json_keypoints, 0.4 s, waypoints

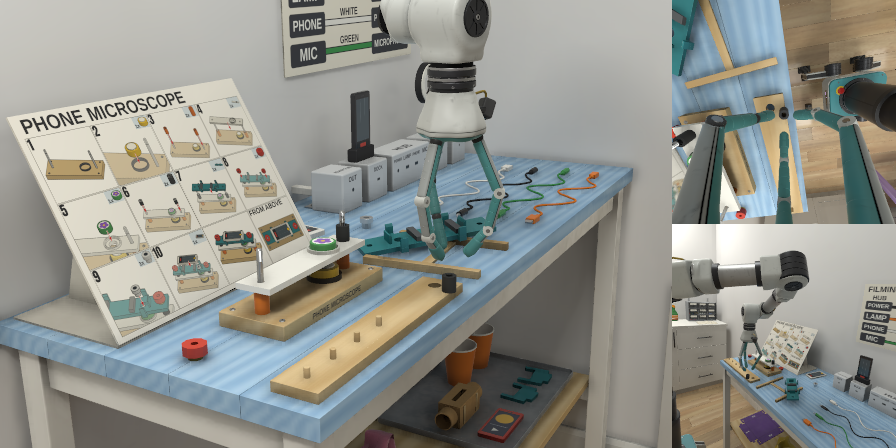R 382 -117 74, 0 0 -100, -77 64 0, 33, tips 0 -23 199, 20 12 200, -20 12 199. Base. Camera -41 847 412, 50 -82 -28, -85 -52 -3
{"arm": {"points": [382.2, -117.7, 194.1, 402.1, -134.3, 74.0, 361.6, -100.3, 74.3], "thumb": [0.0, -22.8, 199.3], "index": [19.8, 11.5, 199.7], "middle": [-19.8, 11.7, 199.3]}, "base": [0.0, 0.0, 0.000]}

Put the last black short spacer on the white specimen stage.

{"arm": {"points": [382.8, -117.7, 151.9, 402.5, -134.2, 31.7, 361.9, -100.1, 32.1], "thumb": [0.0, -22.8, 199.2], "index": [19.8, 11.2, 199.6], "middle": [-19.4, 11.7, 199.3]}, "base": [0.1, 0.0, 0.000]}
